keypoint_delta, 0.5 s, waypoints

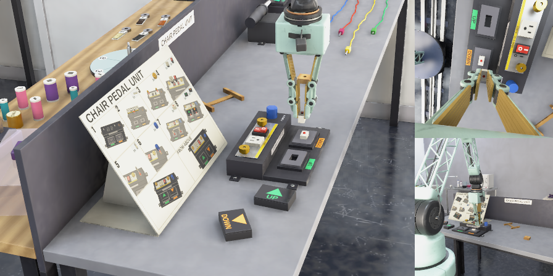R 199 771 1586, 0 100 2, -95 0 31, 14. Camera 864, -3 47 88, 100 6 0

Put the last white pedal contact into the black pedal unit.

R467510378484500499512500492
